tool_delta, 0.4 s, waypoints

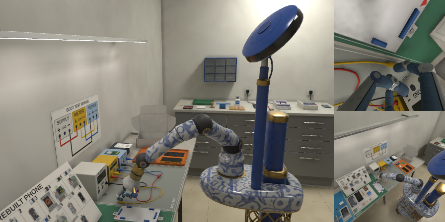R -232 749 1180, -44 89 11, -87 -45 19, 27, tips 0 28 102, 16 9 133, -15 9 133. Base. Camera 771, 0 24 97, 100 2 0

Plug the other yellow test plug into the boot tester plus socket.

R499487515500498504499t500500499i500500500m500500500 B500500500
